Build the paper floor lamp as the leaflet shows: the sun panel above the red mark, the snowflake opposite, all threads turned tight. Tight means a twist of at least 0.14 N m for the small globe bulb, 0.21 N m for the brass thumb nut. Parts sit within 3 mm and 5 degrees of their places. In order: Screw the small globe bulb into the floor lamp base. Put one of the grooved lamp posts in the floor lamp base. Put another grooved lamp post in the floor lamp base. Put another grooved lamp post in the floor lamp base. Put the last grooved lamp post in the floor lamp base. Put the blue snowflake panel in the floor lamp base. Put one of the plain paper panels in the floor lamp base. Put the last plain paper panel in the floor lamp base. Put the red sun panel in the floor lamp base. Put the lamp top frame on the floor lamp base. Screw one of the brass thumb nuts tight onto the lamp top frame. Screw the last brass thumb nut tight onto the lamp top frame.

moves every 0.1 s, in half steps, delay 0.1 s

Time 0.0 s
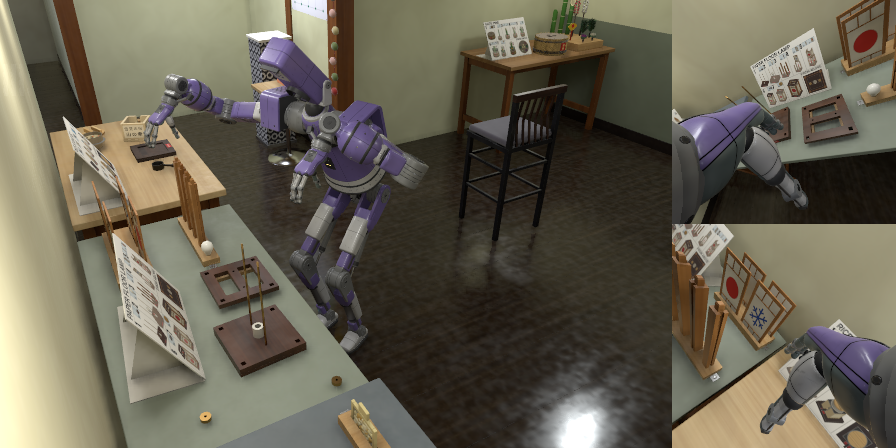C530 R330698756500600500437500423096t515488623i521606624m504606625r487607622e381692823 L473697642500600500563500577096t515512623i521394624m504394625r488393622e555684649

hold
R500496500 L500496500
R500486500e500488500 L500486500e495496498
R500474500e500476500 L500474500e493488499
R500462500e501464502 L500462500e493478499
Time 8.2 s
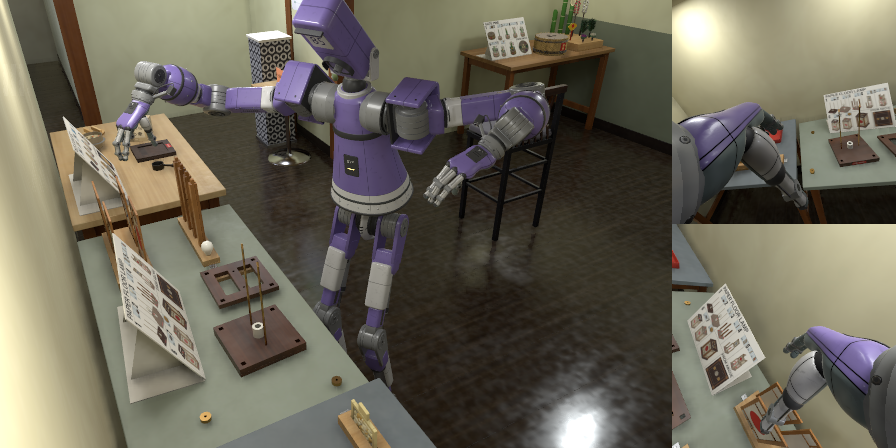C530 R354654626500600500447501415096t515488623i524605624m506606625r490540566e399643702 L563649542459591506567526570096t515512623i521394624m504394625r487393622e631620621

B518520504
B515517504
B513514503
B510510502
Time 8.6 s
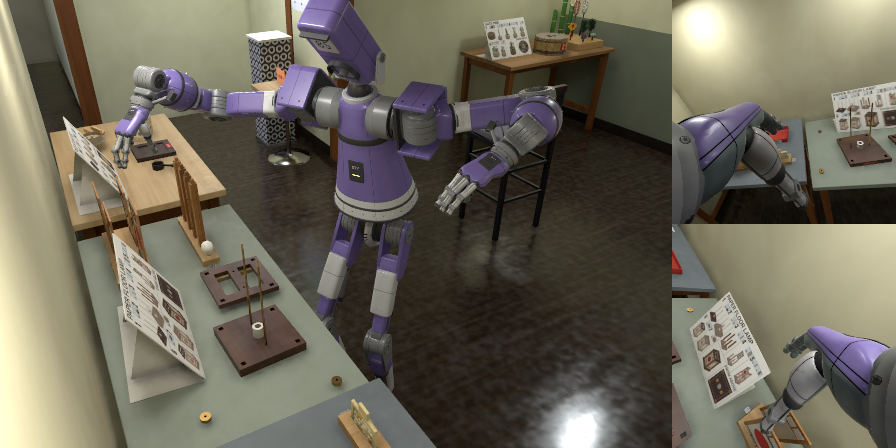C530 R357654616500600500448500415096t515488623i524605624m506606625r490540566e401643693 L566649534459591506566526570096t515512623i521394624m504394625r487393622e634620614

B506506501
hold
hold
hold
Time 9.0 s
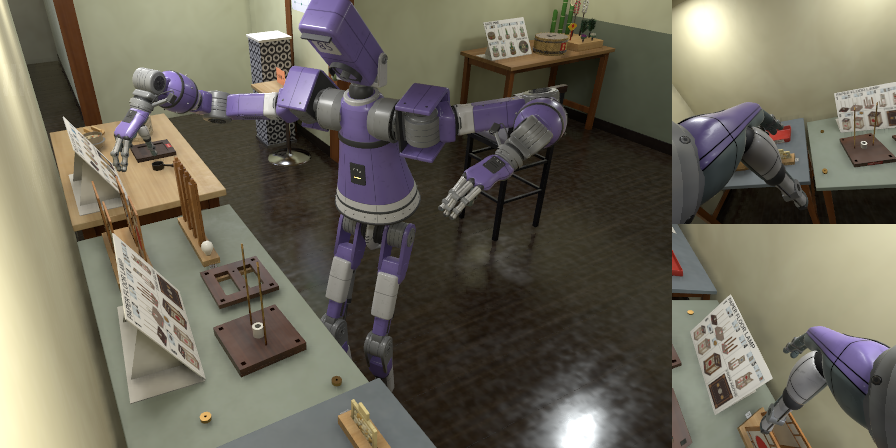C530 R358654612500600500448500415096t515488623i524605624m506606625r490540566e401643689 L568649531459591506566526571096t515512623i521394624m504394625r487393622e635620610

hold
hold
R505516511501504502500t500501500i500499500m500499500
R512532519500508504500e524420575
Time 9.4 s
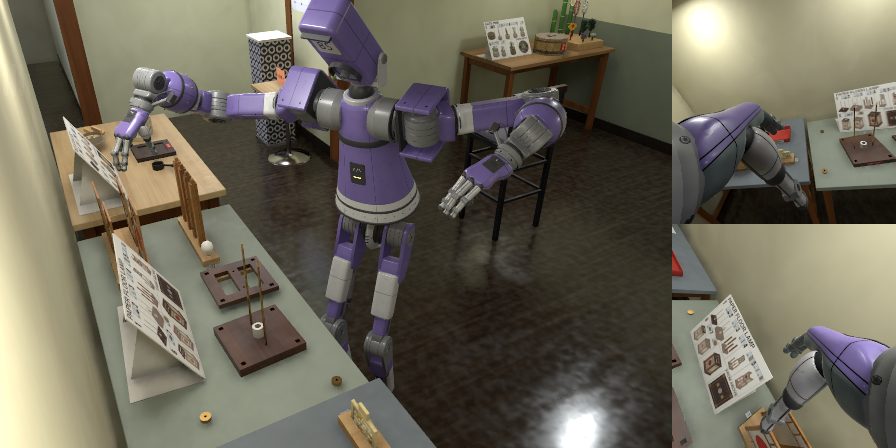C530 R358656613500600501447500415096t515488623i524605624m506606625r490540566e402642692 L567649531459591506566526571096t515512623i521394624m504394625r487393622e635620611

R518544527501510506500i500497501e541354587
R523558538501514506500t500503501i500498501m500497500e554346572
R526574547498520505500t500504501i500496501m500496500e553388552
R529586555498524505500t500505501i500498500m500499500
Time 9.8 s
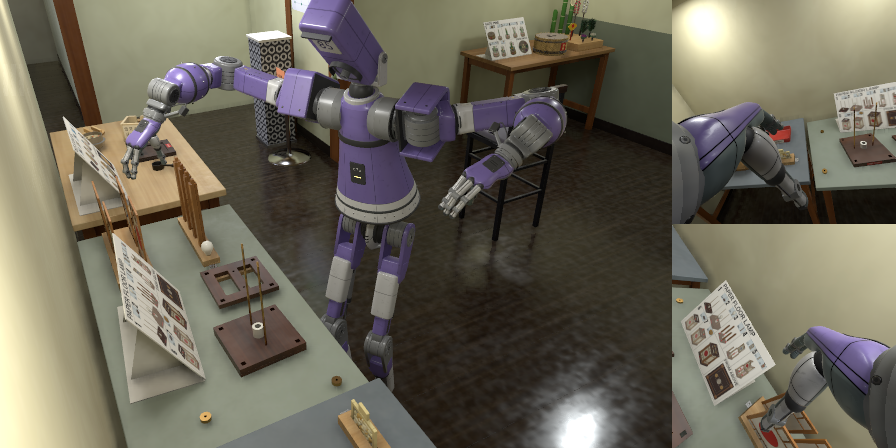C530 R362669621495600502439499421096t515491624i524602625m506603625r490540566e412615706 L568650531459591506566526571096t515512623i521394624m504394625r487393622e635620611

R530584556500522509500t500513502i500494501m500497500r500500499
R533590557500522509500t500503500i500498500m500497500r500499500
R535590556500522509500t500503500i500496500m500495500r500500501
R533588553502522508500m500495500r500500501
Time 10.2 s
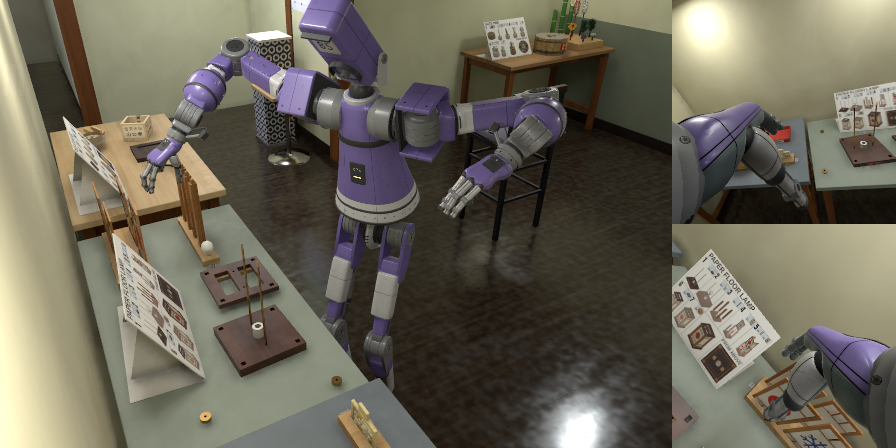C530 R369687633489599503427494432086t515498625i524597626m506600625r490540566e418608711 L568649531459591506566526571096t515512623i521394624m504394625r487393622e635620611

R533588553502522508500t500503500i500497500m500495500
R530588552500522509500i500497500m500495500
R529586550501522511500t500511501i500495501m500495500r500500498
R529588548503522510500t500499500i500501500m501499500r500500499
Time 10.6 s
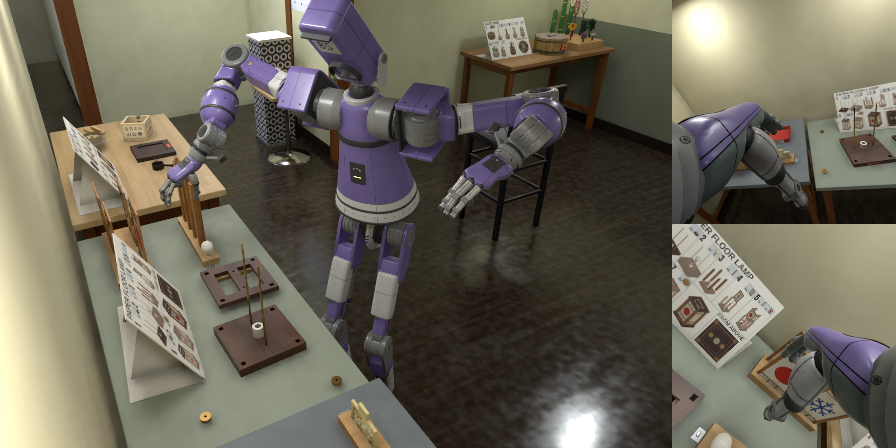C530 R376706644483598506417489445077t515502625i524593626m506594625r490540566e417616714 L567649531459591506566526571096t515512623i521394624m504394625r487393622e635620611

R529594546503522510500t500503500i500497500m501495500
R526596543503522510500t500500499i500499499r500500501
R523596538503524510500t500502499i500494499m500495500
R520598530502524508500t500503500i500497500m500496500
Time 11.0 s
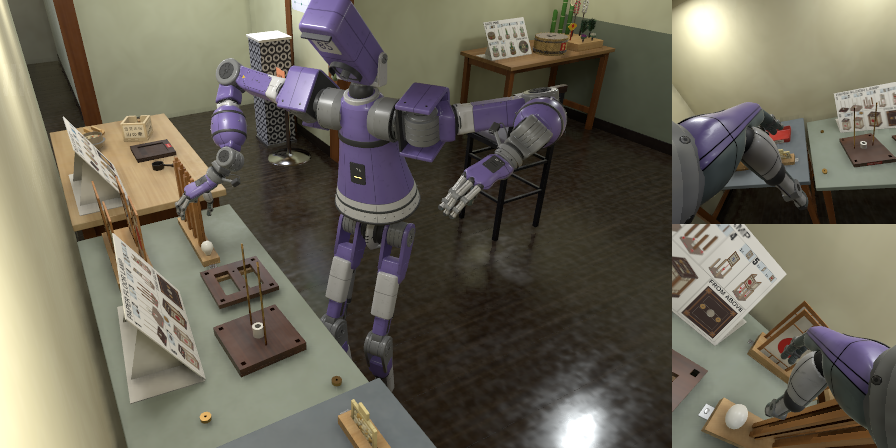C530 R381724653478597510411484458071t515504625i524591626m507589625r490540566e413624711 L567649531459591506566526571096t515512623i521394624m504394625r487393622e635620611

R513594522502520508500t500504500i500495500m500495500
R509578513504516507500t500507500m500497500
R505558506504512504500t500499500i500500499m500499500
R502530504t500502500i500499500m500498500
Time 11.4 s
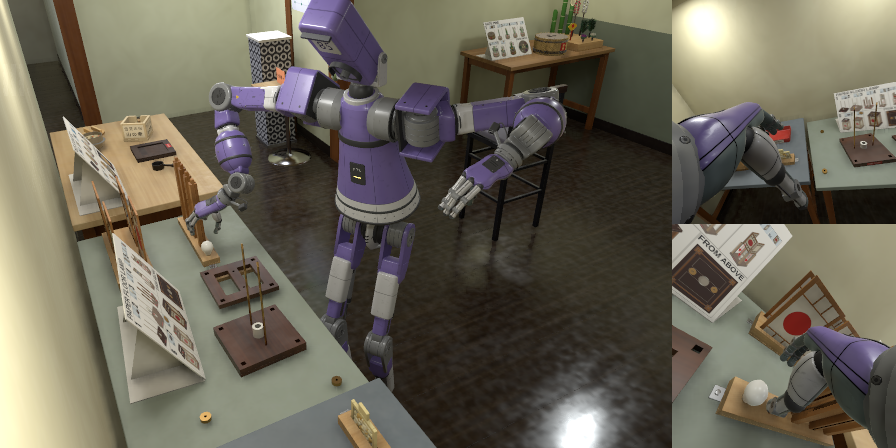C530 R383742657474596515407480470061t515509624i524586625m507585625r490540566e407640702 L567649531459591506566526571096t515512623i521394624m504394625r487393622e635620611

R501510502501502502500t500499500i500498500m500499500
Rt500501500
hold
hold
R499512498
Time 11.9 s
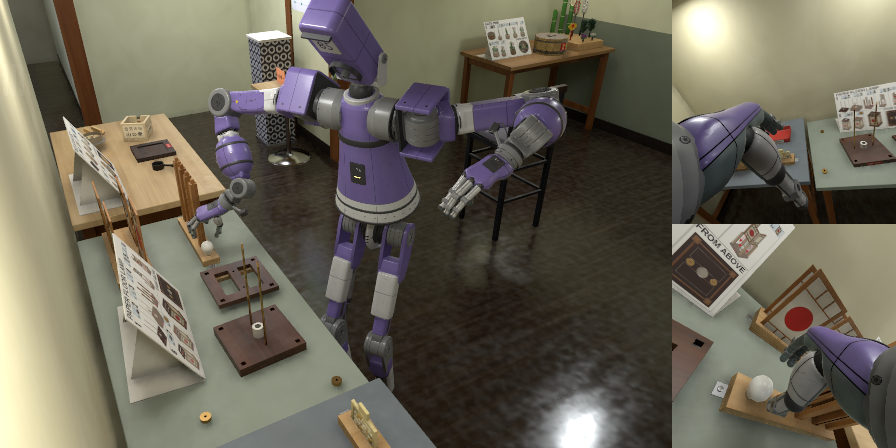C530 R384745658474595516406479472060t515509625i524584625m507584625r490540566e406644700 L568649531459591506566526571096t515512623i521394624m504394625r487393622e635620611

R501526497499500498500t500505500i500497500m500498500r500500499
R501536497t500502500i500498500r500500499
R500536500r500500499
R502536499t500506500i500496500m500496500r500500499
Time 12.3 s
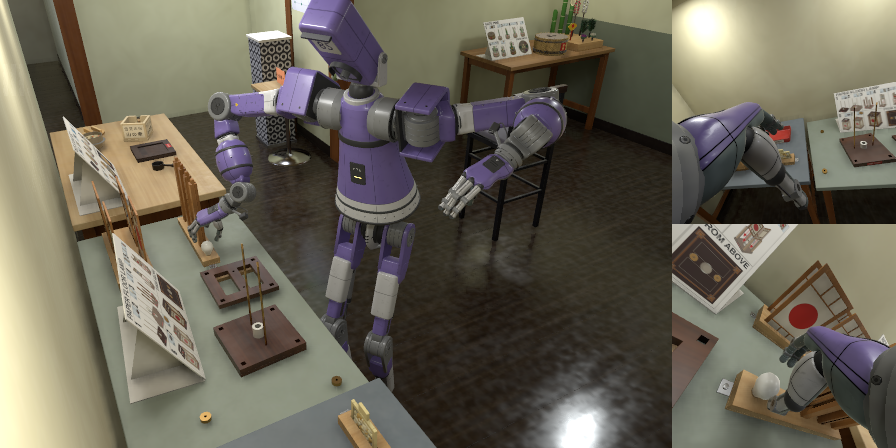C530 R384751657475595515406480472056t515512625i524582625m507582625r490540565e406649697 L567649531459591506566526571096t515512623i521394624m504394625r487393622e635620611

R501532497t500504500i500495500m500495500r500500501
R499518498500502500500t500504500i500495500m500495500
Rt500504500i500495500m500495500
Ri500495500m500495500
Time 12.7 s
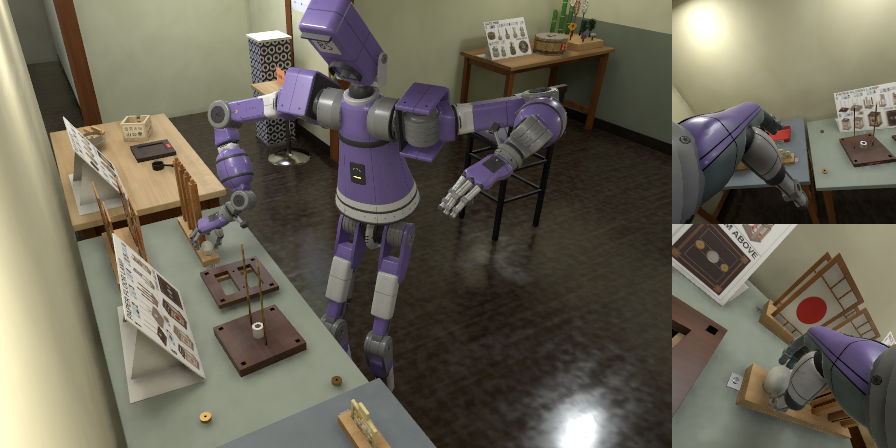C530 R384756657475595516406479473047t515516625i524577625m507577625r490540566e406652696 L567649531459591506566526571096t515512623i521394624m504394625r487393622e635620611

Rt500504500i500495500m500495500
Rt500504500i500495500m500495500
Rt500504500i500495500m500495500
Rt500501500i500495500m500495500
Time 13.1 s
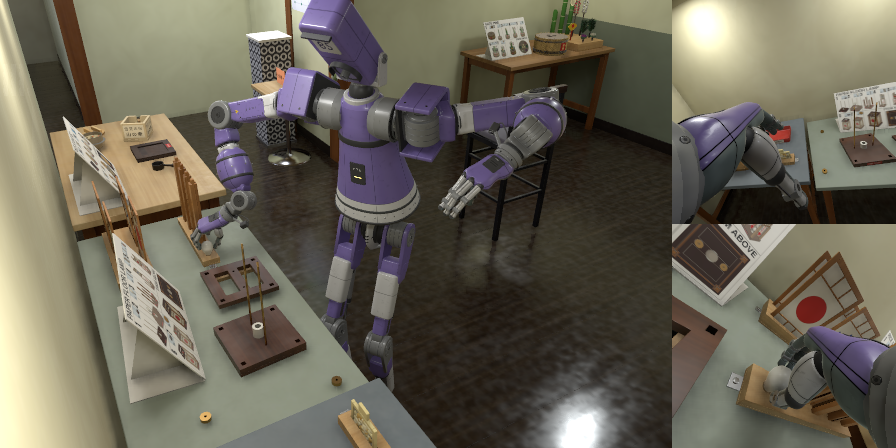C530 R384756657475595516406480473038t515519625i524572625m507572625r490540566e406652696 L567649531459591506566526571096t515512623i521394624m504394625r487393622e635620611

Rt500503499i500499499m500499499
R500496500t500509498i500498499m500497498r500500498
R501494502t501516497i499496499m500496498r500500497
R500486500t501516497i499494499m499494498
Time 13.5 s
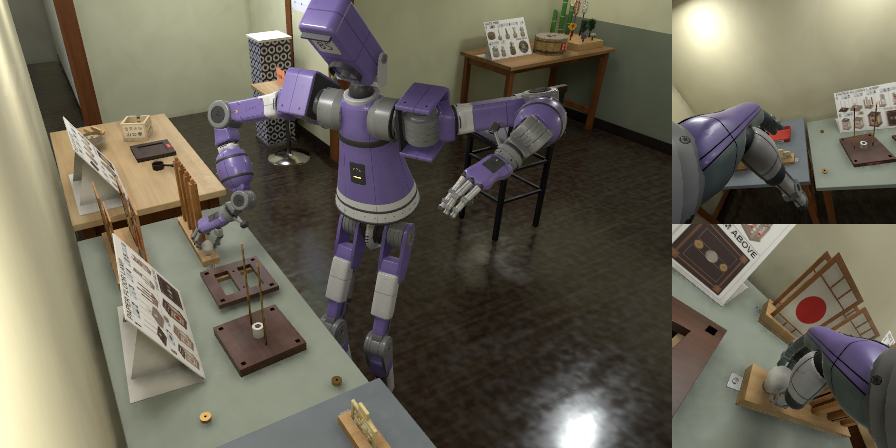C530 R384755657475595516406480473035t515520624i524571625m507570625r490540565e406652696 L567649531459591506566526571096t515512623i521394624m504394625r487393622e635620611

R500480500t501514497i499493499m499493498r500500497
R500472500i499492498r500500497
R500466500m500492498
R498462501r500500497
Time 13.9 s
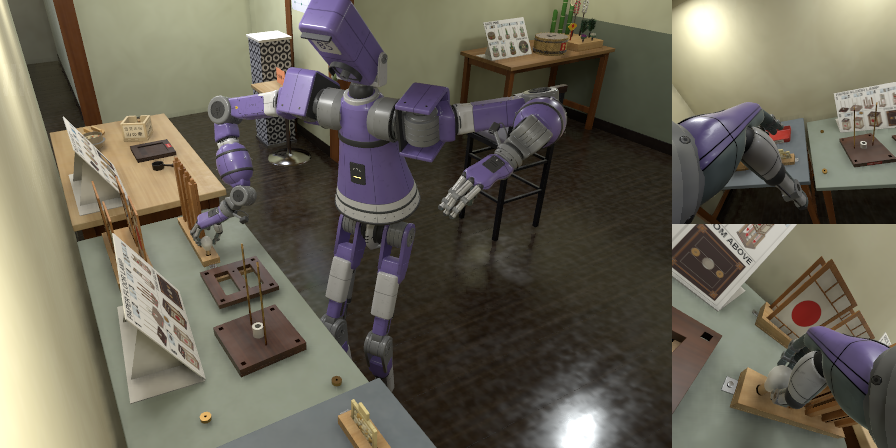C530 R384750657475595516406480473034t515522624i524571625m506571625r490540561e406649697 L567649531459591506566526571096t515512623i521394624m504394625r487393622e635620611

R500462500
R500462500m500493498r500501497
R500464500
R500478500
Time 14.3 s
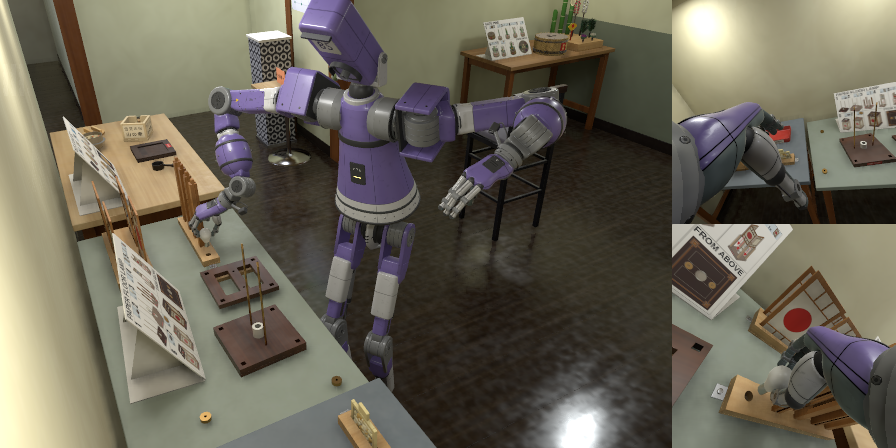C530 R384741657475595516406479473034t515521624i523570625m506570625r490541558e407641701 L567649531459591506566526571096t515512623i521394624m504394625r487393622e635620611

Rr500501498
hold
hold
hold
R521498483500496500500
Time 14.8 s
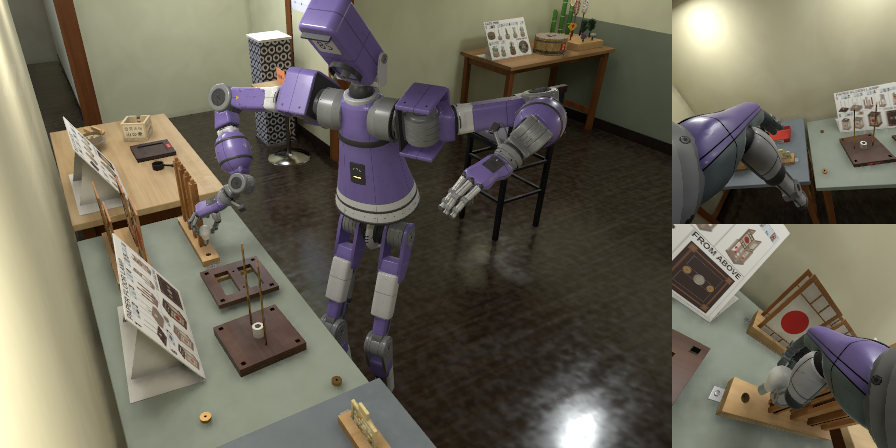C530 R384740657475595516406480473034t515521624i523570625m506570625r490542556e407641702 L567649531459591506566526571096t515512623i521394624m504394625r487393622e635620611

R543498465500492500500
R563498451500490500500
R576498442500490500500
R582498437500488500500e491552455
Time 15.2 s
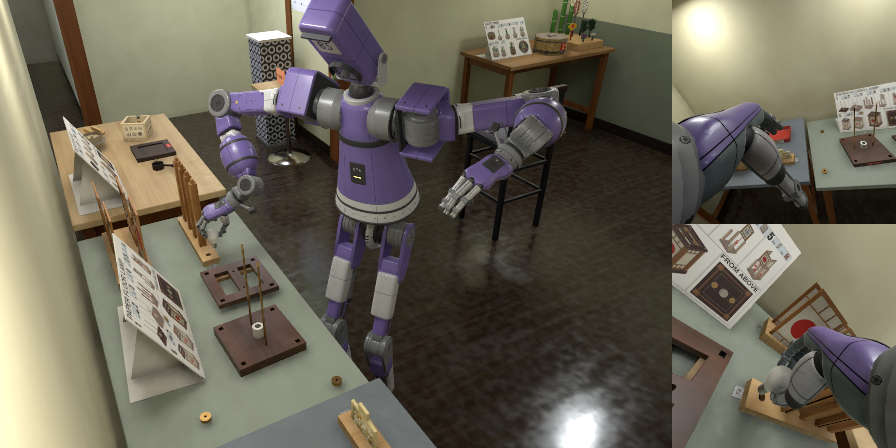C530 R396740647474595514408479466034t515521624i523570625m506570625r490542556e406648698 L567649531459591506566526571096t515512623i521394624m504394625r487393622e635620611

R583498434501488502500
R582496432501488502500
R584498436500488500500
R585498433500486500500
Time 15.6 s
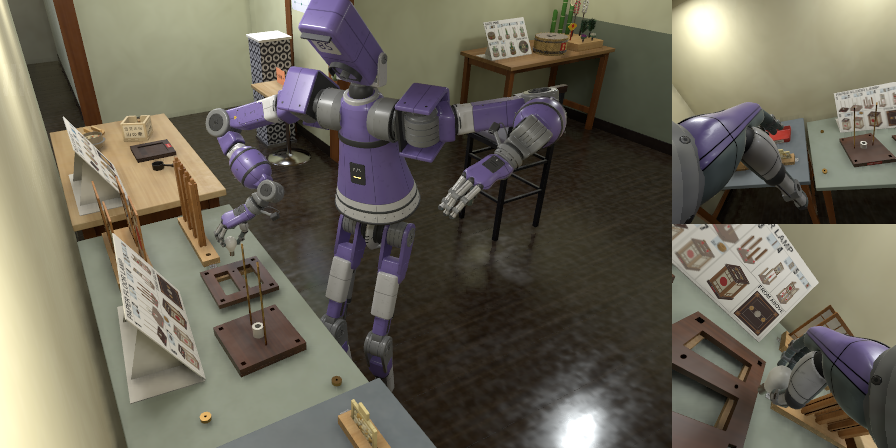C530 R412739634472595512411479459034t515521624i523570625m506570625r490542556e405657689 L567649531459591506566526571096t515512623i521394624m504394625r487393622e635620611

R585498433500486500500
R583498434500488500500e522566422
R582498437498488501500e527562420
R570496443498490501500e528552430
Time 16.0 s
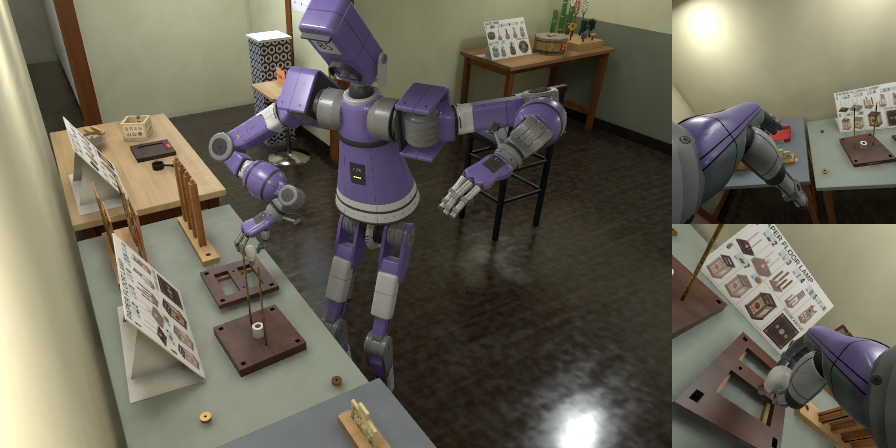C530 R430738620471595509416478451034t515521624i523570625m506570625r490542556e408673674 L567649531459591506566526571096t515512623i521394624m504394625r487393622e635620611

R562498449500490500500e541560466
R555498453500490500500e563576506
R561498447500490500500e582586513
R568498435500488500500e589578489
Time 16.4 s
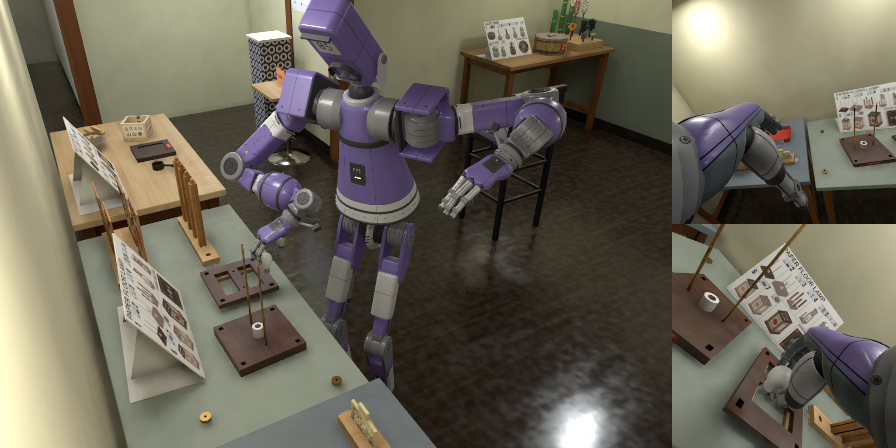C530 R445738607470595506420478444034t515521624i523570625m506570625r490542556e422691666 L567649531459591506566526571096t515512623i521394624m504394625r487393622e635620611

R568498421498486501500t500514497r500501500e588566470
R564498412498486501500e586554462
R550498408498486501500e582544459
R536496402496486502500e578532459
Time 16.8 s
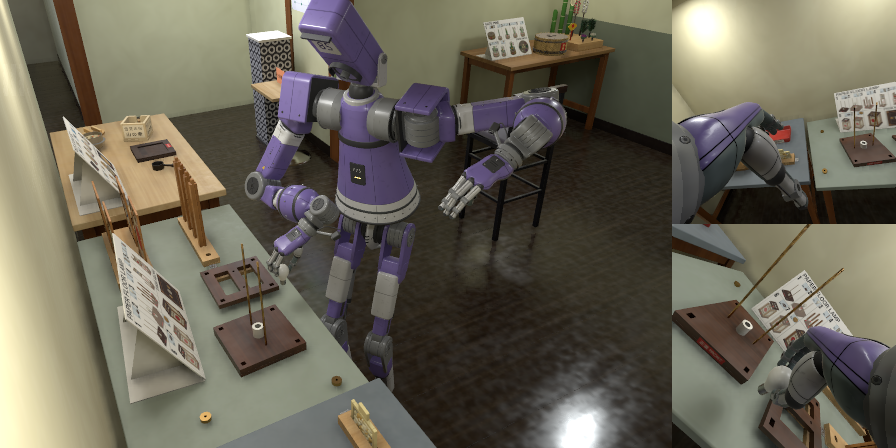C530 R457737591469595504425478438034t515521624i523570625m506570625r490543556e437701661 L567649531459591506566526571096t515512623i521394624m504394625r487393622e635620611

R521498398498486501500e563520455
R506498399498488501500
R482500411498490501500
R463502429
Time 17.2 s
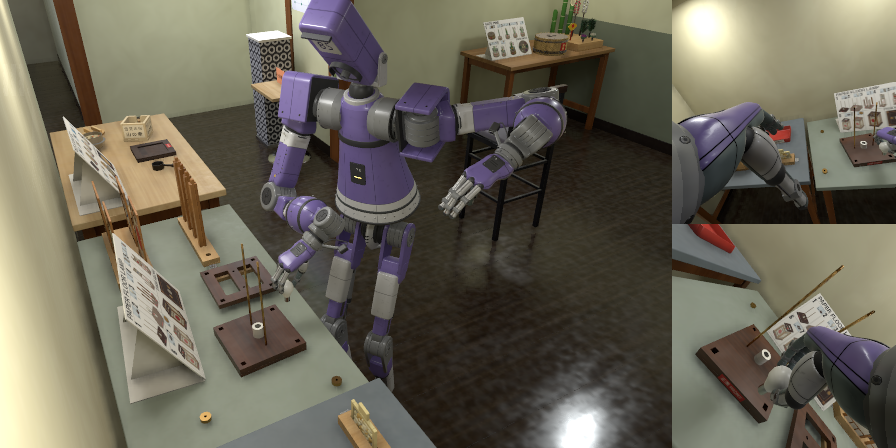C530 R461737570468595501431478431034t515521624i523570625m506570625r490543556e450706650 L568649531459591506566526571096t515512623i521394624m504394625r487393622e635620611

R450504444
R444504454
R442504460e471482481
R442506460
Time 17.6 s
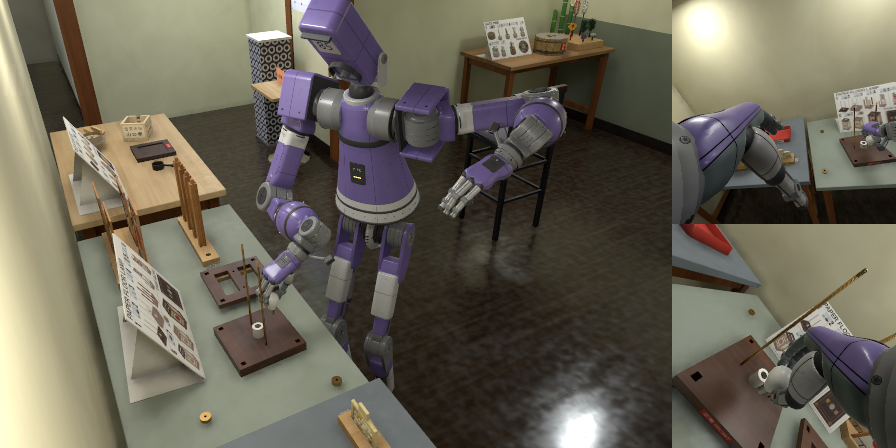C530 R450738558468595501432477430034t515521624i523570625m506570625r490543556e448703643 L567649531459591506566526571096t515512623i521394624m504394625r487393622e635620611

R455512469
R472516480
R488512490
R496504497
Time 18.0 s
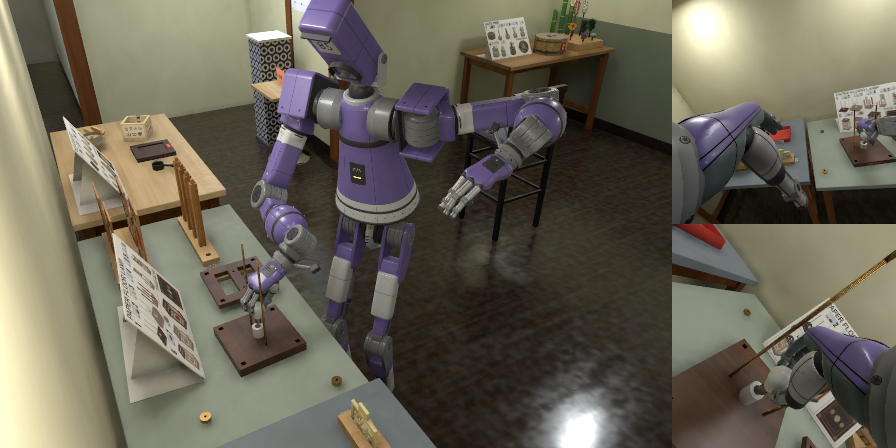C530 R441741552468595500432477430034t515521624i523570625m506570625r490543556e444700639 L567649531459591506566526571096t515512623i521394624m504394625r487393622e635620611

R500500500
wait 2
R499506498498500501500
R499512498
R500516500497500499500
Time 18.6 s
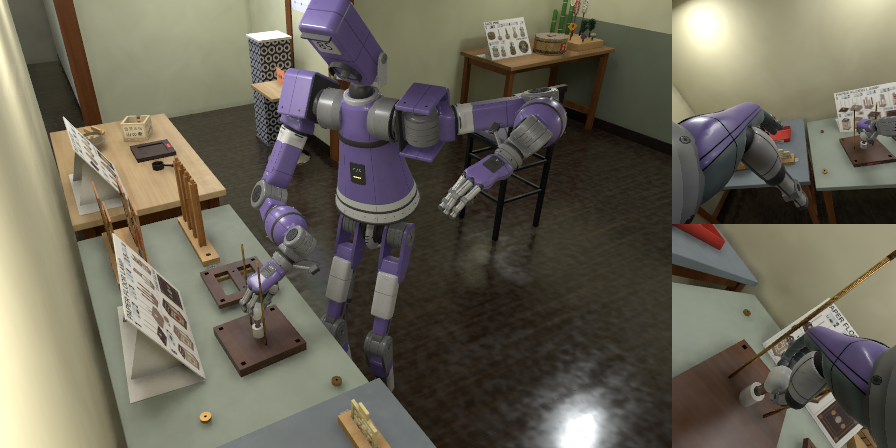C530 R441741552468595500432477430034t515521624i523570625m506570625r490543556e444701640 L567649531459591506566526571096t515512623i521394624m504394625r487393622e635620611

R500514500
R500514500
R500514500
R500510500
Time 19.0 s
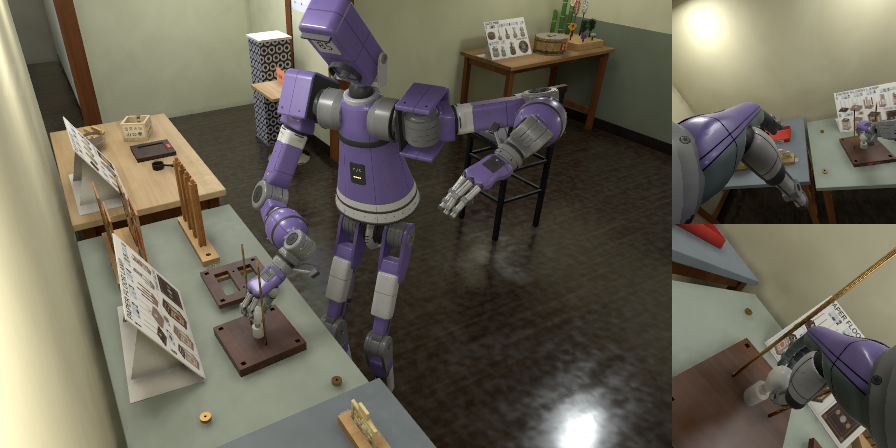C530 R441744552468595499432476431034t515521624i523570625m506570625r490543556e445701640 L567649531459591506566526571096t515512623i521394624m504394625r487393622e635620611

hold
hold
hold
hold
R499502498500514500500
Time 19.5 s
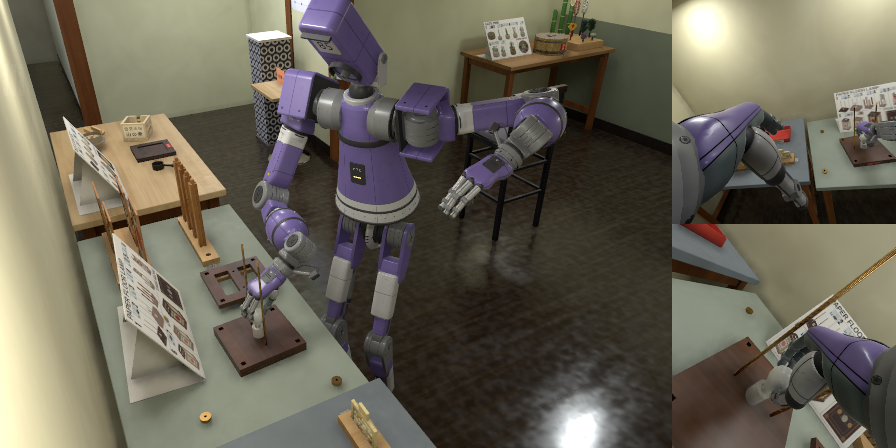C530 R441745552468595499432476431033t515522624i523570625m506570625r490543556e445701640 L567649531459591506566526571096t515512623i521394624m504394625r487393622e635620611

R499502498500530500500
R498502496500550500500
R498502496500560500500e558490433
R498502496501556502500
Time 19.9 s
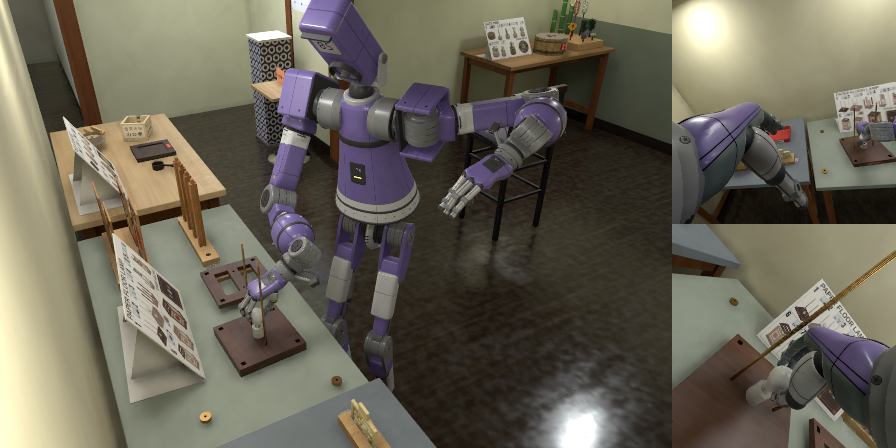C530 R441745551470595509413476457033t513522624i523570625m506570625r490543556e455701630 L568649531459591506566526571096t515512623i521394624m504394625r487393622e635620611

R499502498501540502500t502510498i499495499m500494498
R500500500500522500500t501503500i500498500m500498500
R500500500500506500500t500499500i500501500m500501500
R498500501503480496500t500499500i500501500m500501500
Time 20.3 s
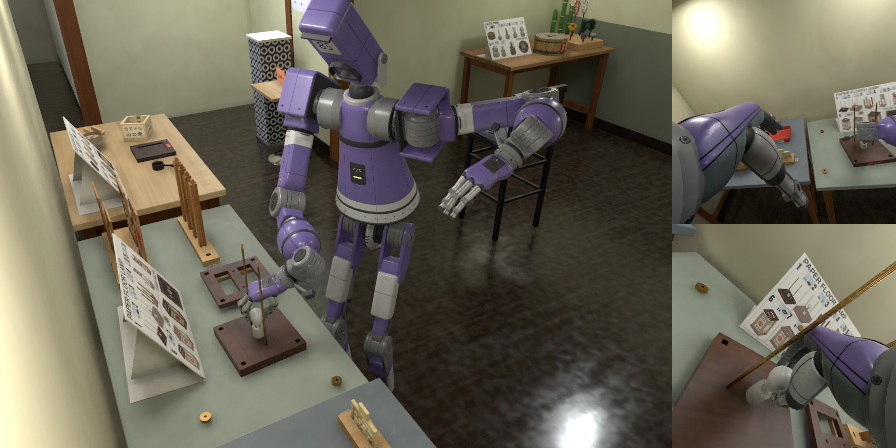C530 R441745551471595514407476473035t513521624i524571625m506571626r490543556e460699624 L567649531459591506566526571096t515512623i521394624m504394625r487393622e635620611

R499500503504452494500t500498500i500502500m500502500
R498500505503424496500t500498500i500503500m500502500e423514579
R499500507500402500500t500497500m500503500
R500500509500394500500e384480595
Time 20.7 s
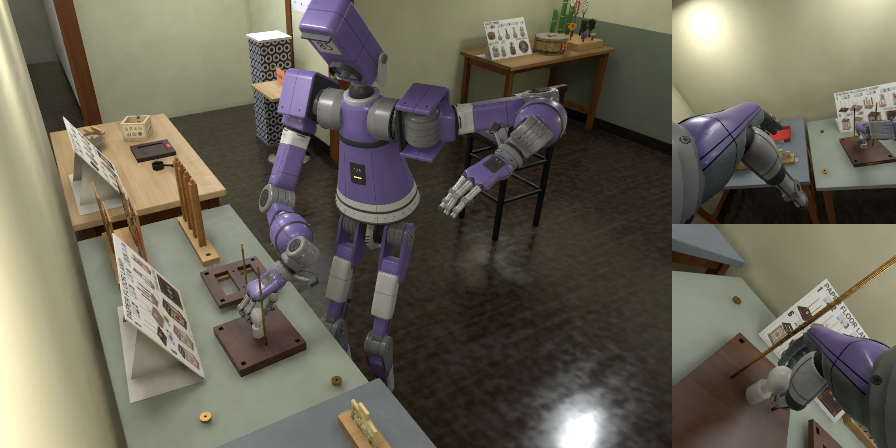C530 R441745552469595501433479429041t513518624i524574625m506574625r490543556e445701640 L568649531458591506566526571096t515512623i521394624m504394625r487393622e635620611

R501500506499396498500t502504501i500498501m500496500r500497510e384460580
R498498505499410498500t502506501i500496501
R498498505499436498500t501506500i500496500m500495500
R499498503499466498500t500506500i500499500m500500499
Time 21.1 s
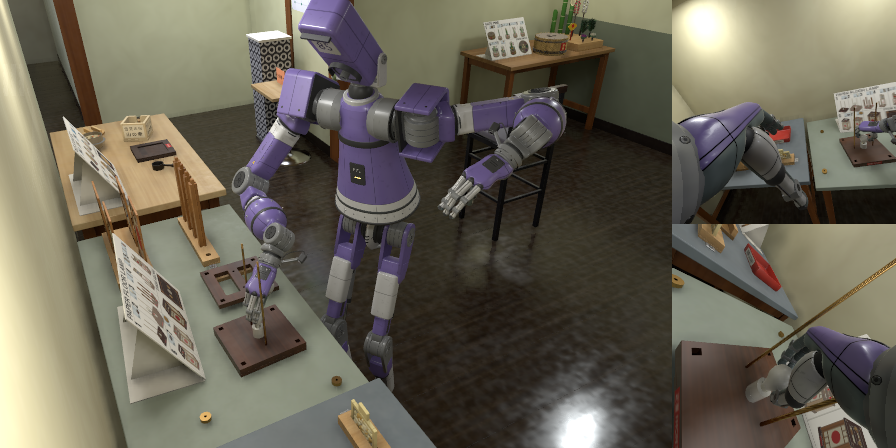C530 R441745552473595484483479404036t515521625i524573626m506572626r490540565e428695651 L567649531459591506566526571096t515512623i521394624m504394625r487393622e635620611

Rt500505499i500496499m500497499
Rt500510498i499493499m500494498r500501498
Rt501514497i499489498m500491498r500500497
hold
Rt501514497r500500497
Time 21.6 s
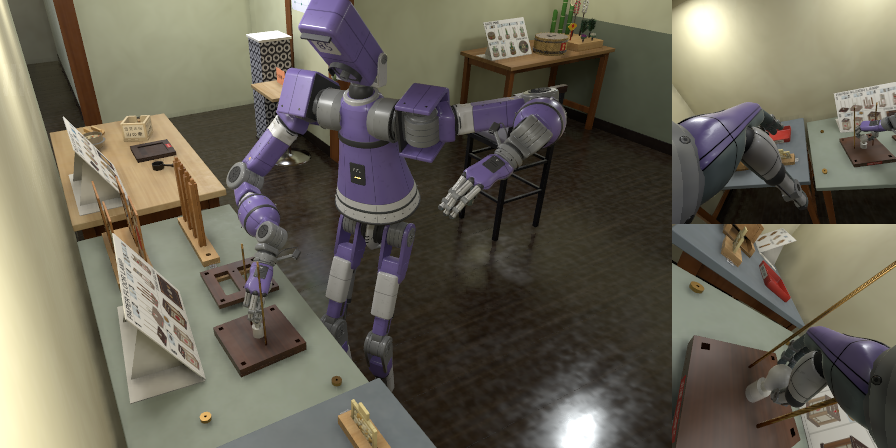C530 R441745552476595481493479403034t515523625i524572626m506571625r490540564e424692653 L567649531459591506566526571096t515512623i521394624m504394625r487393622e635620611

Ri499491498r500500497
hold
R502498499500504500500r500500497
R504498498502522499500
R503498496502546499500
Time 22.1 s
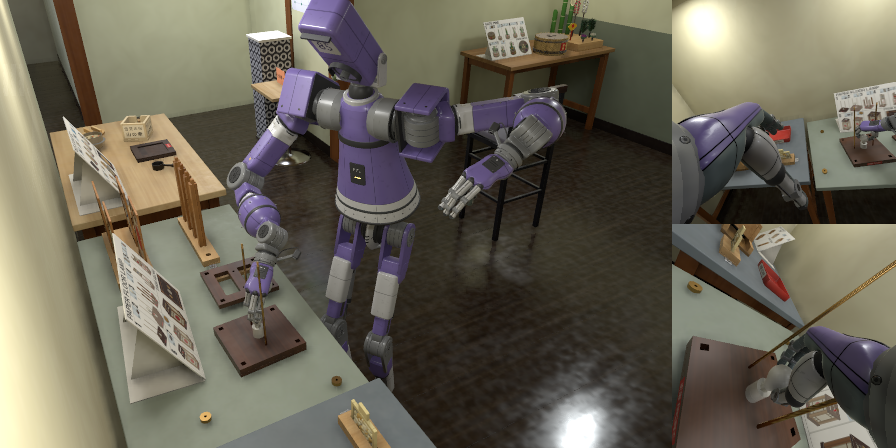C530 R441745552475595483486479403033t514523625i524572626m506571625r490540559e426693652 L567649531459591506566526571096t515512623i521394624m504394625r487393622e635620611

R504498494502574499500t502515496r500501498e577542453
R504500494500598500500
R501500493501610502500e616528406
R501498493501608502500t502512498i499495499m500496499
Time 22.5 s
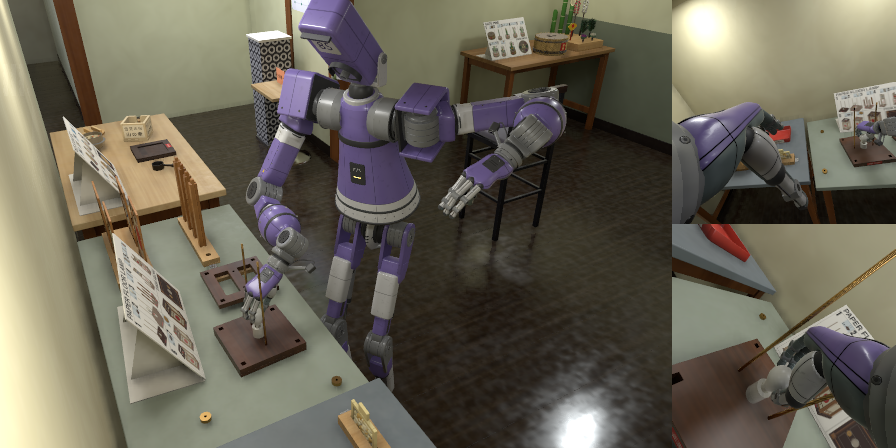C530 R441746552471596502429480432033t514522624i524571625m506570625r490541557e446701639 L568649531459591506566526571096t515512623i521394624m504394625r487393622e635620611

R502498495501588502500t501504500i500498500m500499500
R503498496501562502500t501500500i500501500m500501500r500500501
R502498499501512502500t501499500i500502500m500501500
R501498502500466500500t501498500i500502500m500501500
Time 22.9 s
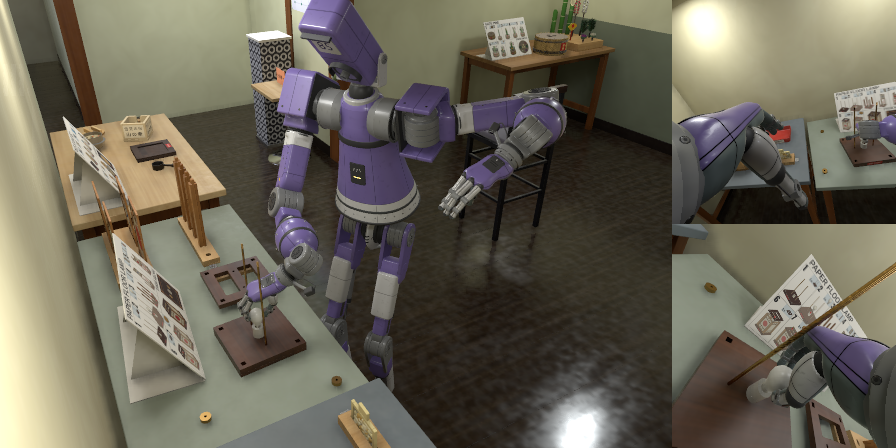C530 R441745551474595514408479467037t514520625i524572626m506572626r490541558e458700627 L568649531459591506566526571096t515512623i521394624m504394625r487393622e635620611

R500500504500426500500t500497500i500502500m500502500e425512573
R499500507500402500500t500495500i500504500m500505500r500499501
R499500507500392500500t500497500i500503500r500499504
R499502507499394498500t501505500i500496500m500496500r500499508e386460581
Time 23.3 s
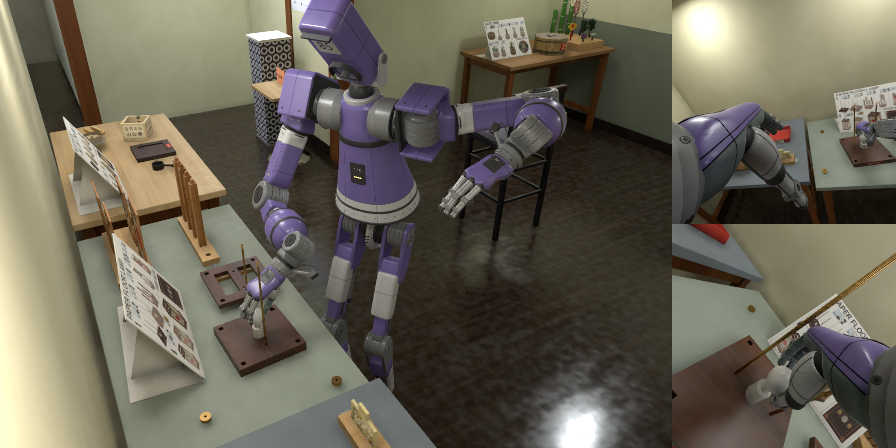C530 R441745552470595498439479423043t514517625i524575626m506575626r490541559e445701639 L567649531458591506566526571096t515512623i521394624m504394625r487393622e635620611

R498500505499414498500t501507500
R496498504499438498500t501507500i500494500
R498498501499468498500t500506500i500499500m500499500
R498500501499492498500t500506499i499496499m500497499
